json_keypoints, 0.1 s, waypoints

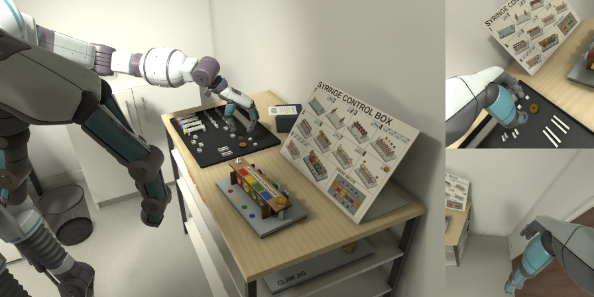R 591 -364 534, 0 0 -100, 100 0 0, 119, tips 21 -14 152, 30 130 154, 6 130 155. L 631 545 86, 0 0 -100, -99 -16 0, 37, tips 21 -29 153, 34 -86 155, 9 -87 155. Base. Camera 770 -581 729, -16 82 -54, 99 15 -7
{"right": {"points": [590.9, -364.0, 653.7, 521.5, -363.9, 533.7, 660.5, -363.7, 533.8], "thumb": [21.3, -13.6, 151.9], "index": [30.0, 129.6, 153.6], "middle": [5.7, 130.3, 154.5]}, "left": {"points": [631.0, 545.1, 205.7, 602.6, 539.9, 85.8, 658.6, 549.2, 85.6], "thumb": [21.1, -29.2, 153.3], "index": [33.8, -86.1, 154.7], "middle": [8.8, -86.6, 154.7]}, "base": [0.0, 0.0, 0.000]}

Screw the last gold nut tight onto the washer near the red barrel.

{"right": {"points": [590.4, -364.0, 654.2, 521.0, -364.1, 534.2, 660.0, -364.0, 534.2]}, "left": {"points": [630.6, 545.1, 203.1, 602.2, 540.3, 83.3, 658.1, 549.7, 83.0], "thumb": [21.0, -29.2, 153.3], "index": [33.8, -86.2, 154.7], "middle": [8.8, -86.7, 154.7]}, "base": [0.0, 0.0, 0.001]}
